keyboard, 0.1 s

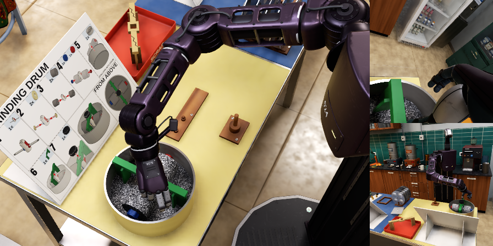R -67 1067 490, 0 100 0, 30 0 -95, 60, tips 21 3 104, 20 76 105, 5 76 105, -8 34 55, -18 33 50. Base. Camera 2060, -1 84 54, 100 1 0

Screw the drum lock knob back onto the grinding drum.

> a9 w2 q2 x3 thumb -2 1 0
